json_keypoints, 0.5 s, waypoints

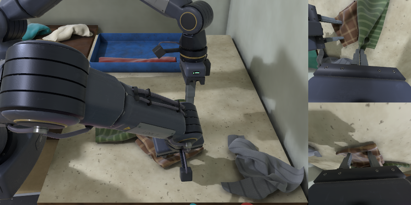R 520 -128 22, 6 52 -85, -99 -8 -12, 50. L 572 -30 112, -2 -10 -100, 4 99 -10, 2. Base. Camera 398 -712 611, 9 80 -59, 99 -11 0
{"right": {"points": [513.1, -190.2, 124.3, 554.9, -124.9, 26.3, 485.6, -130.4, 18.1]}, "left": {"points": [574.3, -18.6, 231.8, 572.9, -19.1, 111.3, 572.0, -41.4, 113.5]}, "base": [0.0, 0.0, 0.000]}

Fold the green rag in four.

{"right": {"points": [512.8, -190.2, 123.5, 555.0, -125.0, 25.5, 485.6, -130.4, 17.1]}, "left": {"points": [574.4, -17.5, 245.3, 573.0, -17.6, 124.8, 572.0, -40.6, 127.0]}}
